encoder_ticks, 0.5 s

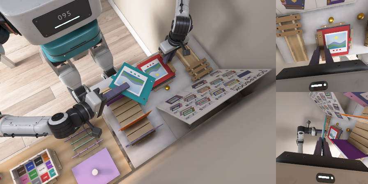R joints 71 37 -65 95 126 -55 36, 459 51 246, -11 93 -36, 4 -36 -93, 5. L joints 93 73 -96 114 90 -87 38, 399 348 79, 0 0 -100, -6 -100 0, 19. Torso joints 283. Base. Camera 664 -62 859, -25 22 -94, 57 82 4
2854,2465,1309,3134,3487,1420,2462,5,3108,2873,960,3348,3068,1053,2486,19,283,0,0,2048

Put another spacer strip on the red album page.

2854,2465,1310,3134,3487,1420,2462,0,3083,2879,951,3348,3049,1086,2482,9,283,0,0,2048
